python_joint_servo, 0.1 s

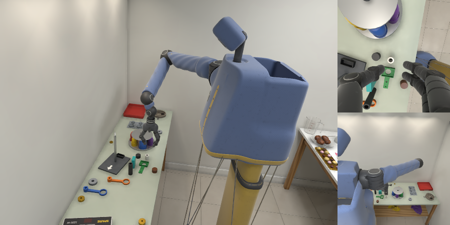R joints 84 59 -120 128 -63 -24 -22, 478 -330 925, 0 -1 -100, -100 7 0, 45, tips 0 -35 176, 15 33 178, -15 33 178. Torso joints 922. Base. Camera 406 1218 1979, -3 -89 -46, -100 -1 8
arm.servo_j([1.459, 1.024, -2.095, 2.231, -1.102, -0.420, -0.378])
arm.gripper.move(0.045)
arm.move_thumb(0.000, -0.035, 0.176)
arm.move_index(0.015, 0.033, 0.178)
arm.move_middle(-0.015, 0.033, 0.178)
torso.move(0.922)
base.move(0.000, 0.000, 0.000)

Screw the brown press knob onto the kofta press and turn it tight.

arm.servo_j([1.437, 0.926, -2.099, 2.267, -1.116, -0.461, -0.377])
arm.move_thumb(0.000, -0.034, 0.176)
arm.move_index(0.015, 0.034, 0.178)
